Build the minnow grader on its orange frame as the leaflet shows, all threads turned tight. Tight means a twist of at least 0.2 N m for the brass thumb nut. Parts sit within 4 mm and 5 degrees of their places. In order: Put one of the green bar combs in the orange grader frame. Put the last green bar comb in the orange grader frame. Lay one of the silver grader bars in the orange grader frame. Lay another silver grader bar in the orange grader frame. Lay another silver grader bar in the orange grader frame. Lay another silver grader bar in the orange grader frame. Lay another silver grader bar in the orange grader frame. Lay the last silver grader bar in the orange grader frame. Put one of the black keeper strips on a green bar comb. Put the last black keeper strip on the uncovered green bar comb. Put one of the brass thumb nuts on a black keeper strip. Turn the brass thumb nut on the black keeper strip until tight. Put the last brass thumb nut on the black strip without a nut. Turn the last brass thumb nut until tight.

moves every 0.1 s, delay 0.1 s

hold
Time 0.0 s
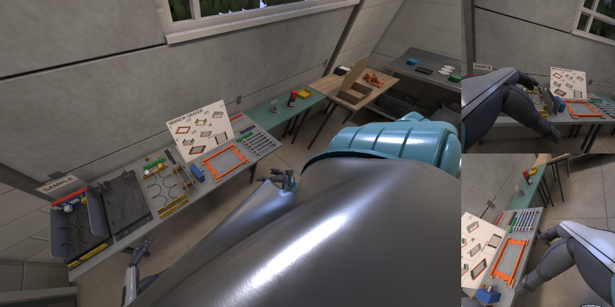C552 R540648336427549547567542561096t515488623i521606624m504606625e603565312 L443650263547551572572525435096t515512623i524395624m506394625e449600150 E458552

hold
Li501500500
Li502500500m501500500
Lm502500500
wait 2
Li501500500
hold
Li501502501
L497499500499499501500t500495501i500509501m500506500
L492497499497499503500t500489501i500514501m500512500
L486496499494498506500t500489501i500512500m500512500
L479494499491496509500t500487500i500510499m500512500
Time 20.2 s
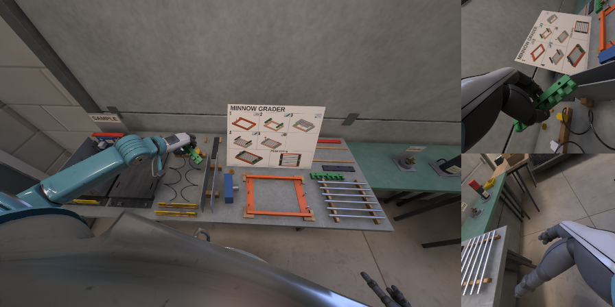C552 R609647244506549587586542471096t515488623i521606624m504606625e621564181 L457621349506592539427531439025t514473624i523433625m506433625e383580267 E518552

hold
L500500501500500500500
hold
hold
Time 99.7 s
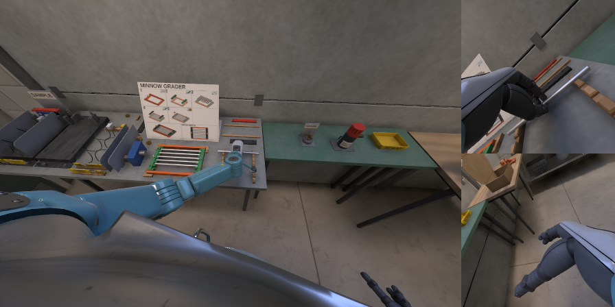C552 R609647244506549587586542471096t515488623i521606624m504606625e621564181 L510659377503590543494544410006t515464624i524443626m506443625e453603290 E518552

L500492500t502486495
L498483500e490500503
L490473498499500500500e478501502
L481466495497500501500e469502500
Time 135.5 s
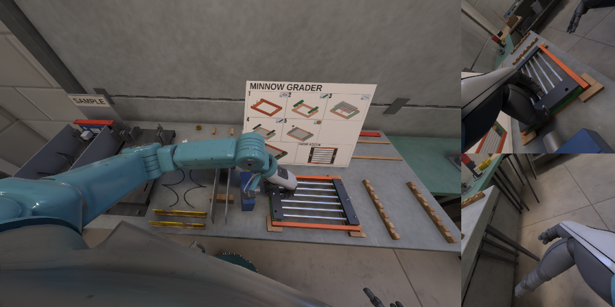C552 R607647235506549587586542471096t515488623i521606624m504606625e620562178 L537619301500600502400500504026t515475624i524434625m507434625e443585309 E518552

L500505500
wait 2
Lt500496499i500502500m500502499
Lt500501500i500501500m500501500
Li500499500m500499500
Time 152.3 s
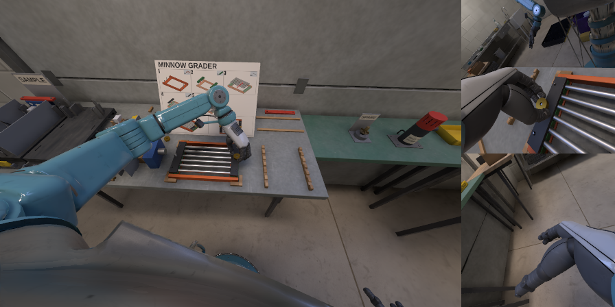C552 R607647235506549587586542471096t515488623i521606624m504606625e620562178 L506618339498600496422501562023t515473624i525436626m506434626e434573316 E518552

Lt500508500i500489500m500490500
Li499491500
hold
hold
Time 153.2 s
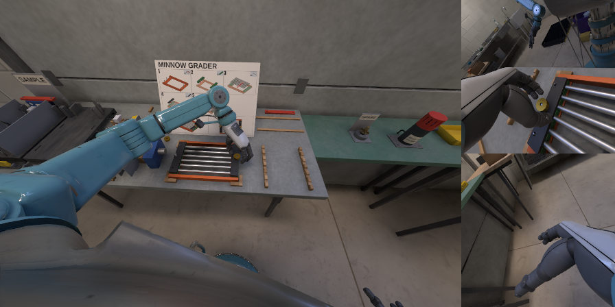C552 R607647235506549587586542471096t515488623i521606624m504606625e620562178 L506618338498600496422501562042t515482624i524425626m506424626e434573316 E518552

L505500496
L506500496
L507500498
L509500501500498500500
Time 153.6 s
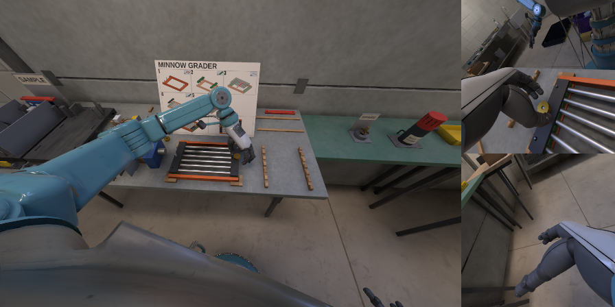C552 R607647235506549587586542471096t515488623i521606624m504606625e620562178 L508618337498600496422501562043t515483624i524425626m506424626e435573316 E518552

L511500503501497500500
L512500502501496499500
L512500499500496499500t499496500
L511500495500496500500t499494500
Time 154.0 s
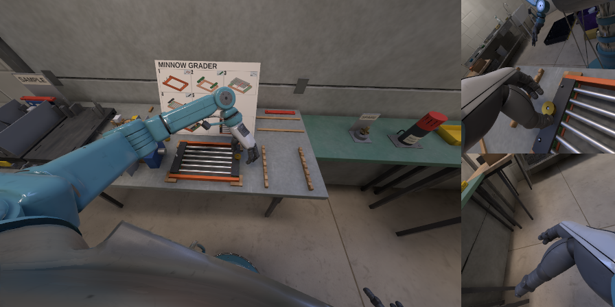C552 R607647235506549587586542471096t515488623i521606624m504606625e620562178 L512618338499600497419501559047t516487625i524425626m506424626e438573316 E518552

L509500492500496500500t500492500
L505500490500496500500t502491499
L501500489500496500500t505490499
L498500489500495500500
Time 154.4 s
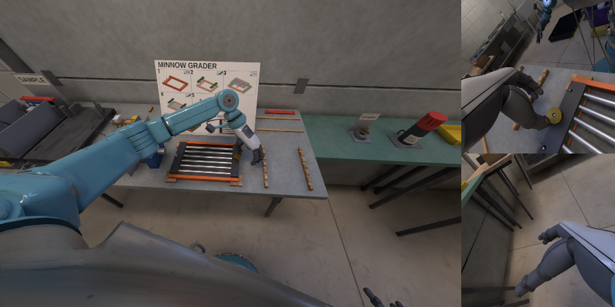C552 R606647235506549587586542471096t515488623i521606624m504606625e620562177 L516618336499600497416501554046t509485624i524425626m506424626e438574316 E518552

L494501490500495500500t511494500
L491501493501495500500t510498500
L489502497501494500500t509503501
L488502501500494500500t506507501
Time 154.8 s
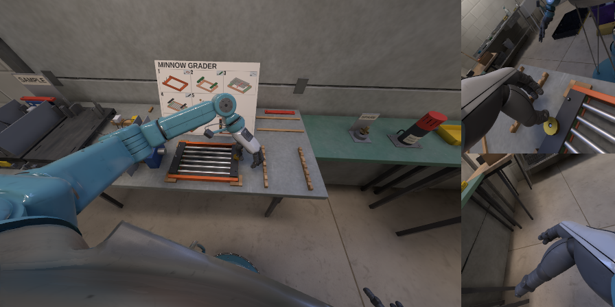C552 R606647235506549587586542471096t515488623i521606624m504606625e620562178 L515618332500600498413500549034t515473623i524425626m506424626e433576315 E518552

L488502505500494500500t504509502
L490501509500494500500t500511502
L493501512501494500500t497512502
L497501512501494500500t495509501
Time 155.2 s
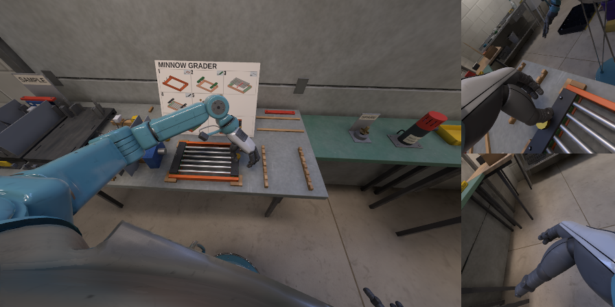C552 R607647235506549587586542471096t515488623i521606624m504606625e620562178 L511618334500600499409500541039t522478624i524425626m506424626e428576314 E518552

L500500512500493500500t494506500
L504500512500493500500t493503500
L507500510501494500500t493500499
L509500507501494500500t495498499
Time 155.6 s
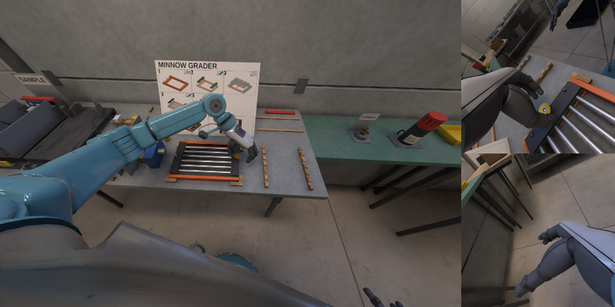C552 R607647235506549587586542471096t515488623i521606624m504606625e620562178 L511618338500600499405500532048t518488625i524425626m506424626e428576314 E518552

L511499503501494499500t496496499
L511500500501493499500t499495500
L510500496500493500500t500494500
L508500494500493500500t502494500
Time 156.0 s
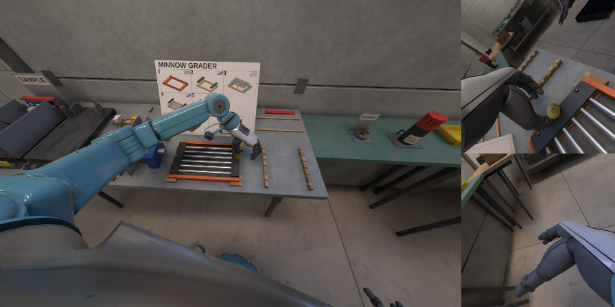C552 R607647235506549587586542471096t515488623i521606624m504606625e620562178 L515618340501600500403500523048t512487624i524425626m506424626e430576314 E518552

L505500493500493500500t503495500
L501501491500493500500t506495500
L498501490499493500500t508495500
L495501489499492500500t511497501
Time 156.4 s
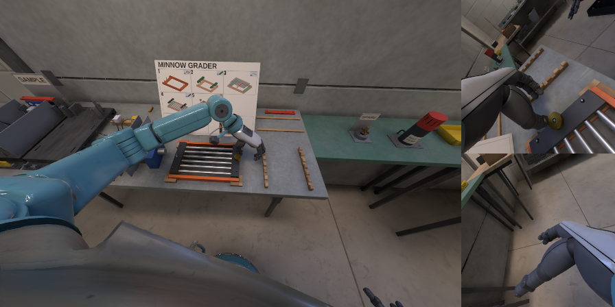C552 R606647235506549587586542471096t515488623i521606624m504606625e620562177 L517618338501600501401501513042t507482624i524425626m506424626e430577313 E518552

L492501490499492500500t515500501
L488501492499492501500t517505502
L486503499500491501500t511509502e485498497
L487503505500492500500t506512502
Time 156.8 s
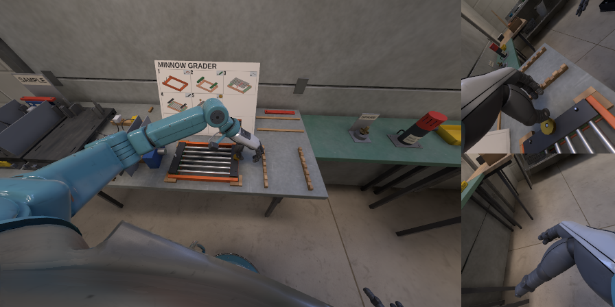C552 R606647235506549587586542471096t515488623i521606624m504606625e620562178 L515617336501600500400501503033t518472623i524425626m506424626e425578312 E518552

L489502509500492500500t500513502
L491502511500492501500t497512501
L494501513500492501500t496509500
L498500513500492500500t495504500
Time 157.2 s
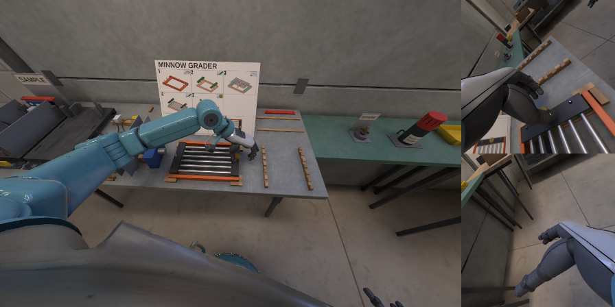C552 R607647235506549587586542471096t515488623i521606624m504606625e620562178 L511618338500600500400500491045t524484625i524425626m506424626e421578310 E518552

L502500512500493500500t494501500
L506500510500493500500t493498500
L509499507500493500500t493496499
L510499504500492499500t495493499
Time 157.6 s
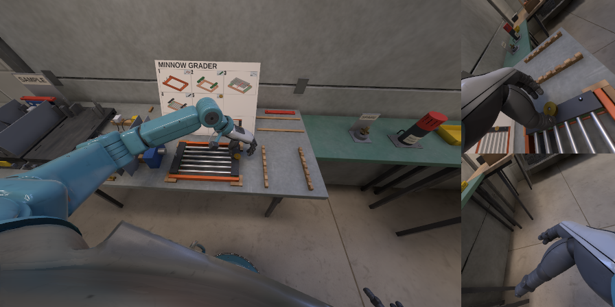C552 R607647235506549587586542471096t515488623i521606624m504606625e620562178 L511618343500600500402500480051t518490625i524425626m506424626e423578311 E518552

L510500502500492499500t496491499
L510499498500493500500t499490499
L509499494500493500500t503489500
L507500491500493500500t506490500
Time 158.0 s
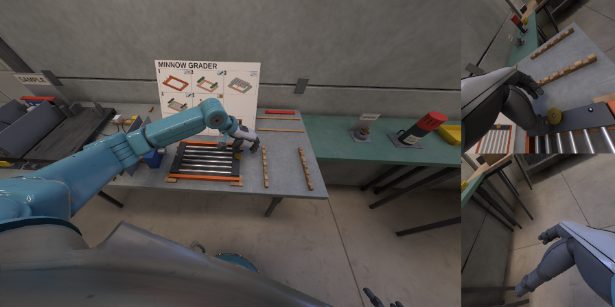C552 R607647235506549587586542471096t515488623i521606624m504606625e620562178 L515618344500600500405500469048t508488624i524425626m506424626e426579311 E518552

L503501490500493500500t508492500
L499501488500493500500t509496500
L495501489500492500500t510501501
L491502491499492500500t509507502
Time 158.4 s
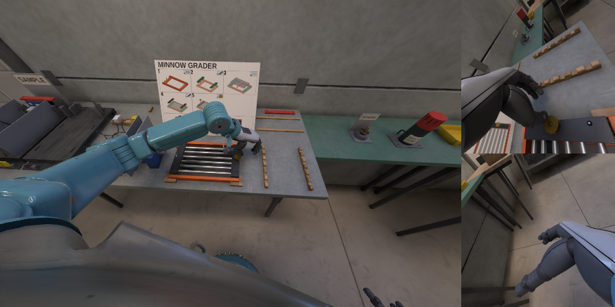C552 R606647235506549587586542471096t515488623i521606624m504606625e620562177 L516618341501600501408501460033t511472622i524425626m506424626e425580310 E518552

L488503495499493501500t507511502
L487503498500493501500t504513502
L487502502500493501500t499515502
L487502506500493500500t495515502
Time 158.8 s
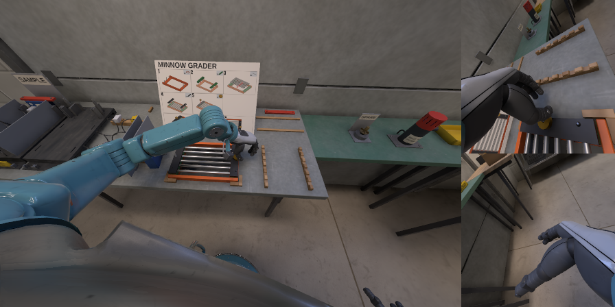C552 R606647235506549587586542471096t515488623i521606624m504606625e620562178 L513618339501600501413501450034t524473623i524425626m506424626e422582308 E518552

L489502510500494500500t493513501
L492502512500494501500t492508500
L496501513500494501500t491503500
L501500511500494500500t492499500
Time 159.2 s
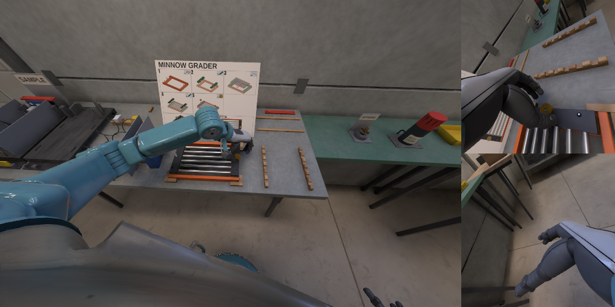C552 R607647235506549587586542471096t515488623i521606624m504606625e620562178 L509618343501600500418501442050t520490625i524425626m506424626e421582307 E518552

L504500509500495500500t494496500
L507500507500495500500t497494500
L509500504500495500500t499493500
L510500501500495500500t502492500
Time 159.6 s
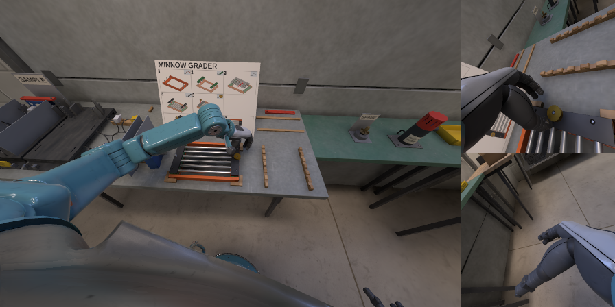C552 R607647235506549587586542471096t515488623i521606624m504606625e620562178 L510618347500600500423500436050t511490625i524425626m506424626e424582308 E518552

L509500498500495500500t504491500
L509500494500495500500t506492500
L507500490500495500500t509493500
L504501488500495500500t510496500
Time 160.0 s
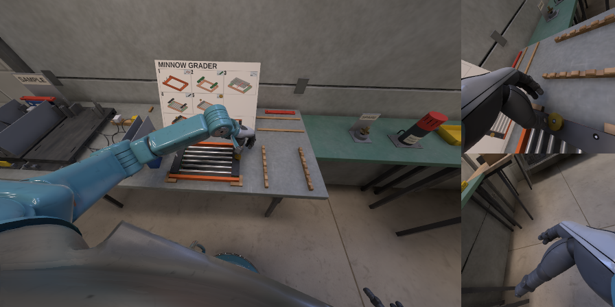C552 R607647235506549587586542471096t515488623i521606624m504606625e620562178 L514618347500600500428500430043t508482624i524425626m506424626e428583308 E518552

L500501487499495500500t510501500
L496502488499496500500t509507501
L492502490500496500500t506511501
L488502493500496500500t503514502
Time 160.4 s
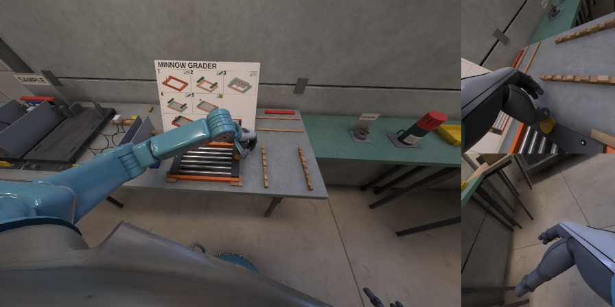C552 R606647235506549587586542471096t515488623i521606624m504606625e620562178 L514618343501600500433501426031t518470622i524425626m506424626e428585307 E518552

L487502497500496500500t499514502
L487502502500497501500t495513501
L489502503500498501500t493511501
Lt492506500
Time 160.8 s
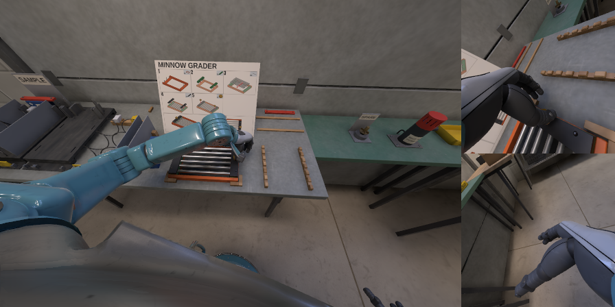C552 R606647235506549587586542471096t515488623i521606624m504606625e620562178 L510618341501600500437501422044t525483624i524425626m506424626e425586306 E518552

Lt492501500
Lt496496500
Lt498494500
Lt500494500
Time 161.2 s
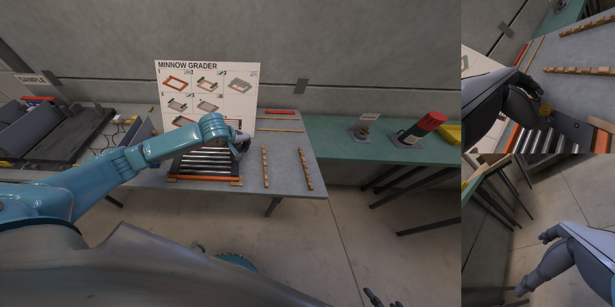C552 R606647235506549587586542471096t515488623i521606624m504606625e620562178 L509618342500600501438501422049t515488625i524425626m506424626e424586305 E518552

L499500501t500494500
L498500504t500494500
L496500508t500493500e497495504
L497500511500499500500t500492499
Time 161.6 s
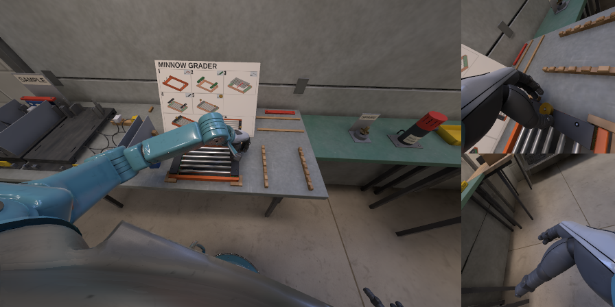C552 R607647235506549587586542471096t515488623i521606624m504606625e620562178 L508618343500600500437500422047t516486625i524425626m506424626e423586305 E518552

L499500512t499491499
L504499511t500490499
L508499509
L510500506t502492499
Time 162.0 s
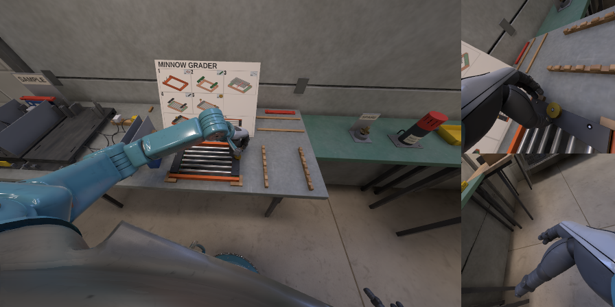C552 R607647235506549587586542471096t515488623i521606624m504606625e620562178 L508618347500600500438500421044t513483624i524425626m506424626e424584307 E518552

L511500503t503493499
L511499499t505495499
L511500496
L510500492t506501501
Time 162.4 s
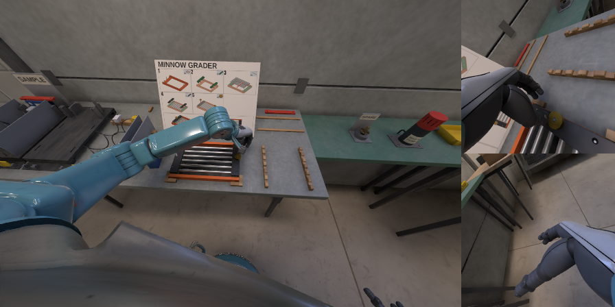C552 R607647235506549587586542471096t515488623i521606624m504606625e620562178 L512618348500600500438500422036t512475623i524425626m506424626e427584308 E518552

L506500491t505503501
L502501490t503505501
L499502489t502508501
L495502489t501510502
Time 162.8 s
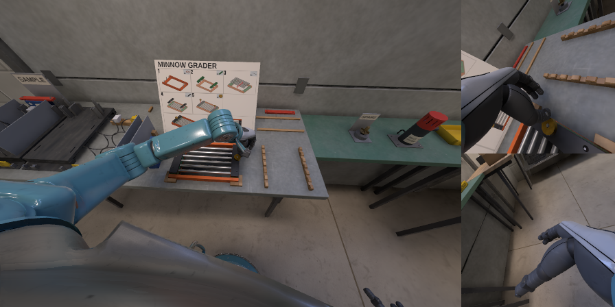C552 R606647235506549587586542471096t515488623i521606624m504606625e620562178 L514618344501600501438501421034t517473623i524425626m506424626e429585307 E518552

L492502491t500513502
L489501495t497513502
L487501499t495512501
L488501503t493510500
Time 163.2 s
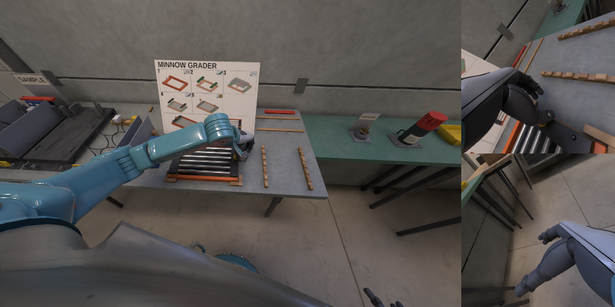C552 R606647235506549587586542471096t515488623i521606624m504606625e620562178 L512618341501600500438501422042t522482625i524425626m506424626e426586306 E518552

L489501506t492505500
L491500509t492501499
L495500510t495497500
L499500510t500494500
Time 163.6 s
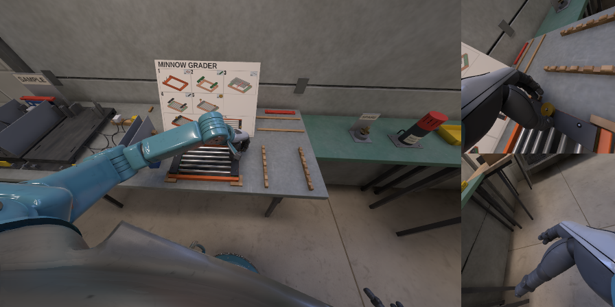C552 R607647235506549587586542471096t515488623i521606624m504606625e620562178 L508618343500600500438500421050t514489625i524425626m506424626e423585305 E518552

L502500510t502493500
L505500508t503493500
L508499507t503492499
L511499504t503492499
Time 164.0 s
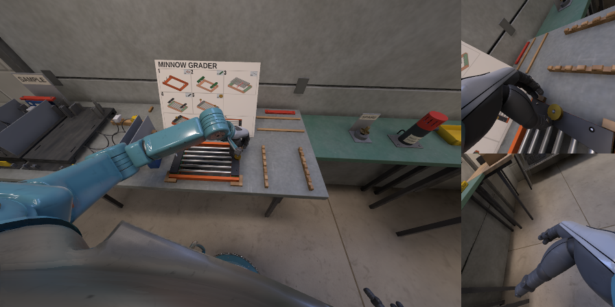C552 R607647235506549587586542471096t515488623i521606624m504606625e620562178 L509618347500600500438500421047t513487625i524425626m506424626e424584307 E518552

L512500500t505492499
L512500496
L511500492t507496500
L508500490t507499501
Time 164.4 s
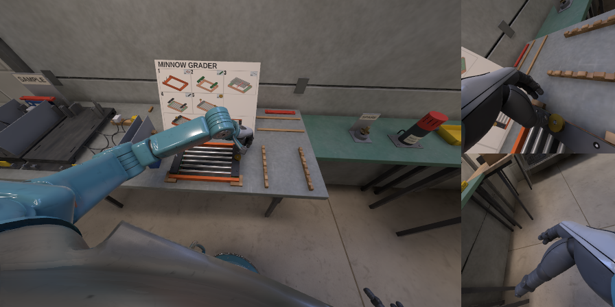C552 R607647235506549587586542471096t515488623i521606624m504606625e620562178 L513618347500600500438501422038t512477623i524425626m506424626e428584307 E518552

L504501489t507503501
L500502488t505506501
L497502488t504509501
L494502489t502512502
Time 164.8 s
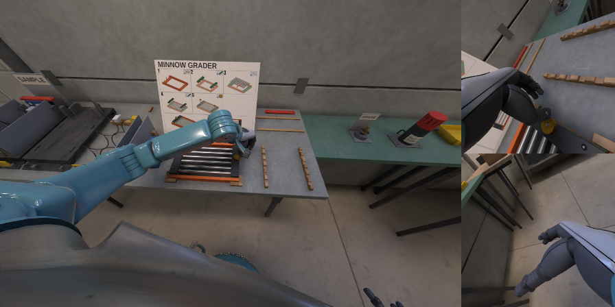C552 R606647235506549587586542471096t515488623i521606624m504606625e620562178 L514618344501600501438501422032t518472623i524425626m506424626e429585307 E518552

L490502491t500515502
L488502496t497515502
L487501501t494513501
L488502504t492513501
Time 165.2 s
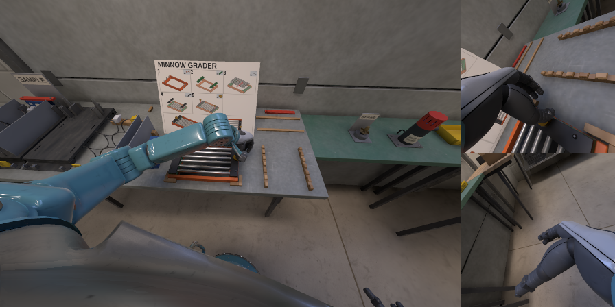C552 R606647235506549587586542471096t515488623i521606624m504606625e620562178 L511618341501600500438501422038t524478624i524425626m506424626e426586306 E518552

L487502507t490513500
L488502510t488514500e491494502
L490502512t485514500
L494501513t482508500
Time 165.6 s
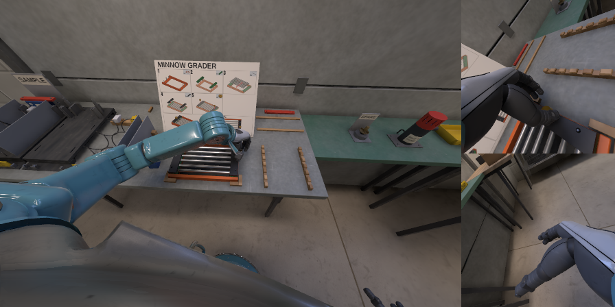C552 R606647235506549587586542471096t515488623i521606624m504606625e620562178 L508618344501600500439500421051t526490625i524425626m506424626e423585306 E518552

L502500511t483497499
L508500507t489495499
L509500504t500491500
L509500502t507491501
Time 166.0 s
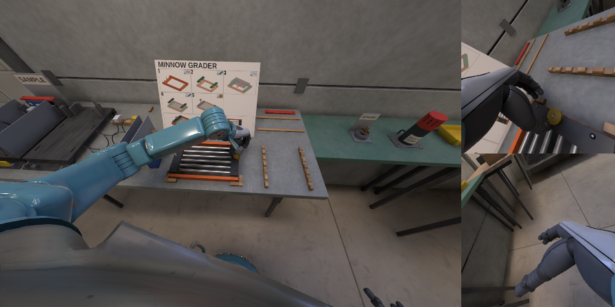C552 R606647235506549587586542471096t515488623i521606624m504606625e620562178 L510618347500600500438500421052t506491624i524425626m506424626e425584307 E518552

L510500499t511491501
L510500495t510492501
L509500491t511494500
L507500488t513494500
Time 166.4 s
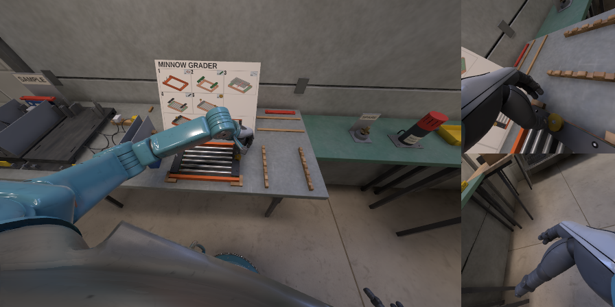C552 R607647235506549587586542471096t515488623i521606624m504606625e620562178 L512618347500600501438500422045t506484624i524425626m506424626e428584308 E518552

L506501486t516495500
L503501484t519497501
L501501484t522499501
L500501485t523503502
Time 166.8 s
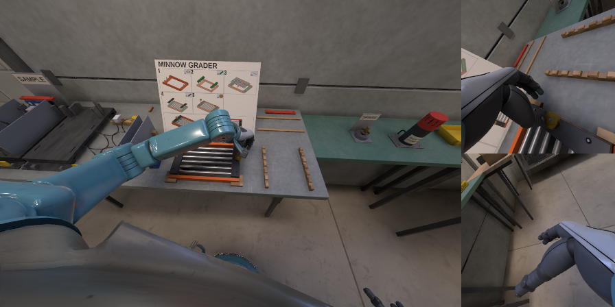C552 R607647235506549587586542471096t515488623i521606624m504606625e621562177 L512618345499600502438501422035t505475622i524425626m506424626e428585307 E518552

L498501485t525507502
L495501487t526511502
L493501487t527516502
L495501485t525520502
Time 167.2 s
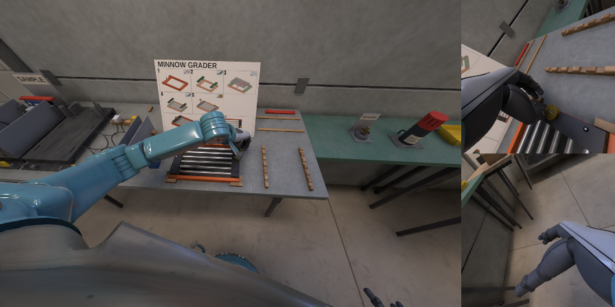C552 R607647235506549587586542471096t515488623i521606624m504606625e620562177 L508618344500600502438501422026t512466622i524425626m506424626e424585305 E518552

L498502483t523525502
L499502482t522529501
L500506482t522530501
Lt515520498
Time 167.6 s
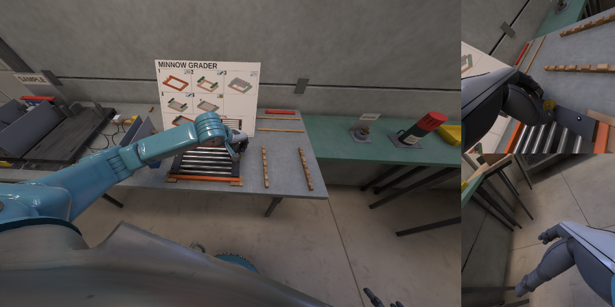C552 R607647235506549587586542471096t515488623i521606624m504606625e620562178 L507618340500600500437501422046t529485624i524425626m506424626e421585305 E519552

Lt488498501
Lt481489502
Lt483487502
Lt491492500
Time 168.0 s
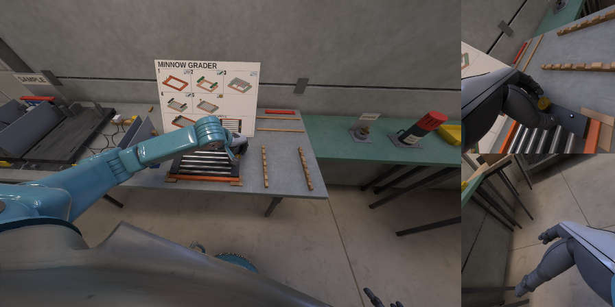C552 R607647235506549587586542471096t515488623i521606624m504606625e620562178 L506619339500600500438501421049t521488625i524425626m506424626e421586304 E518552

hold
L500500499t498497500i500505500m500506500
L501500498t499496500
L502500498t499496500i500505500m500506500
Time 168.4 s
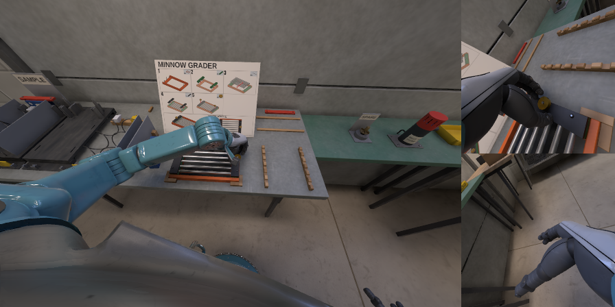C552 R607647235506549587586542471096t515488623i521606624m504606625e620562178 L506619339500600500438500421041t516482625i524427626m506426626e421586304 E518552

Lt500495500i500506500m500506500
Lt500495500i500505500m500506500
Lt500495500i500506500m500506500
Lt500495500i500506500m500506500
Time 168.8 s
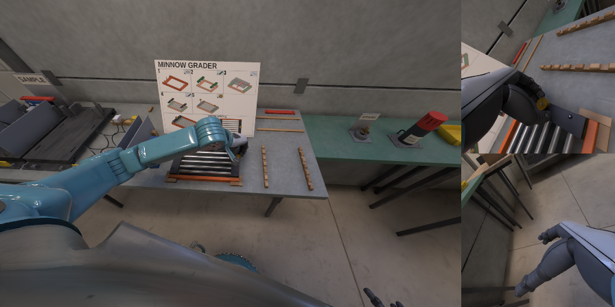C552 R607647235506549587586542471096t515488623i521606624m504606625e620562178 L507619338500600500438500421028t516477625i524433626m506434626e421586304 E518552

Lt500495500i500506500m500506500
Lt500494500i500506500m500506500
Lt500495499i500503499m500503499
Lt501485496i499507497m500507496
Lt502476492i498512496m499511494
L500500500500504500500t502473490i498513495m499513493
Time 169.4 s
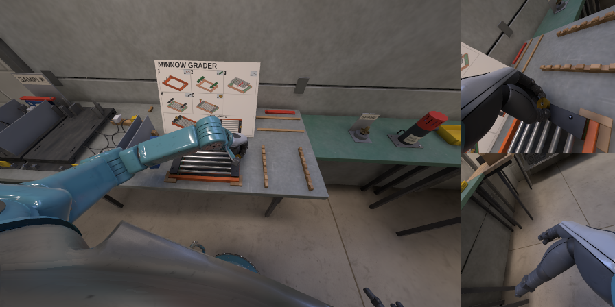C552 R606647235506549587586542471096t515488623i521606624m504606625e620562178 L507619338500600500438500421020t516473625i524438626m506438626e421586304 E518552

L500499500500510500500t502473490i497515495m499514494
L500499500500516500500
L500499500500520500500t502477492i497513496m500512495
L500499499500524500500t501482494i498512496m500509496
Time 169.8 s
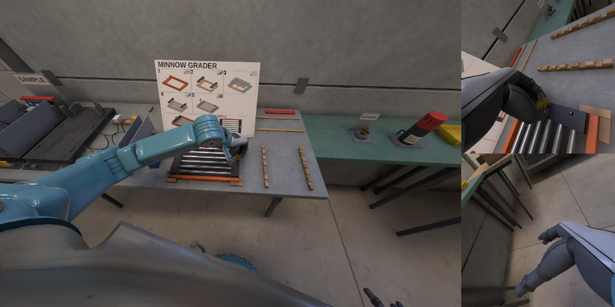C552 R606647235506549587586542471096t515488623i521606624m504606625e620562178 L507619338500600500428500430017t515471624i524438626m506440625e419584305 E518552

L500499499500526500500
L501500499500526500500t501481494i499513496
L500500499500525500500t502478492i498514495m499510495
L500499499500523500500t502475492i498515495m499511495
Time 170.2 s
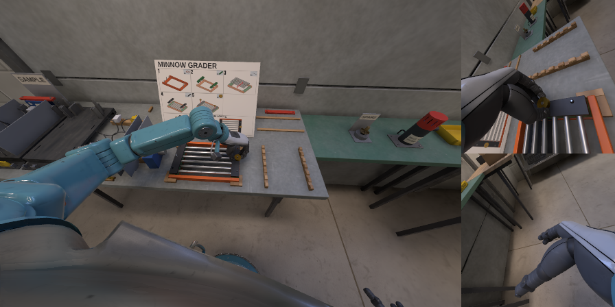C552 R606647235506549587586542471096t515488623i521606624m504606625e620562178 L507619338500600501408500460017t516471624i524438626m506440625e416579307 E518552

L500499499499519500500t502478492i498514495
L500499499499513500500t502476492i498515495
L500499499500507500500t502475491i497516495m500512495
hold
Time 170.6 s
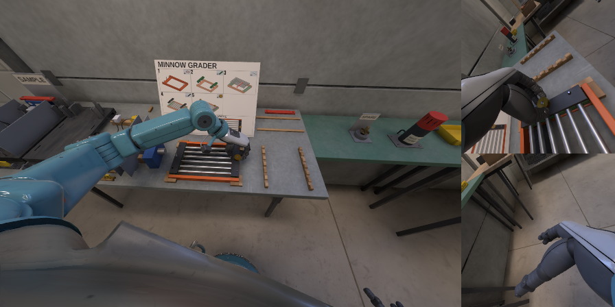C552 R606647235506549587586542471096t515488623i521606624m504606625e620562178 L507619338501600500401501487017t516471624i525438626m506440625e417577309 E518552

Li497516494
hold
L499500499500503500500
L499500499500509501500
